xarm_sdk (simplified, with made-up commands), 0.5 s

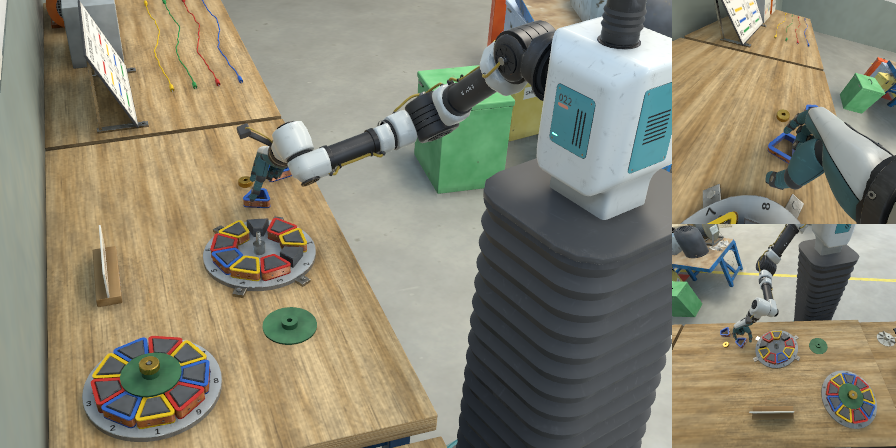R 361 -654 66, 37 -18 -91, -46 -89 -1, 46, tips 15 5 125, 15 88 125, 6 43 74, -10 40 64, -21 39 59. Base. Camera 1057 851 1093, -43 -70 -57, -85 52 0
arm.set_servo_cartesian([361.0, -654.3, 66.4, -179.6, -24.1, -27.5])
arm.set_gripper_position(405)
arm.move_thumb(15.0, 5.0, 124.6)
arm.move_index(15.3, 88.3, 125.3)
arm.move_middle(6.3, 43.2, 74.1)
arm.move_ring(-9.8, 39.9, 64.3)
arm.move_little(-21.1, 38.8, 58.6)
base.move(0.0, 0.0, 0.0)

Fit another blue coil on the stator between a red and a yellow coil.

arm.set_servo_cartesian([336.1, -679.3, 53.5, -180.1, -24.1, -39.0])
arm.move_thumb(14.9, 4.5, 124.5)
arm.move_index(15.4, 88.7, 125.2)
arm.move_middle(6.4, 43.6, 73.6)
arm.move_ring(-9.8, 39.9, 66.1)
arm.move_little(-21.2, 38.8, 59.5)
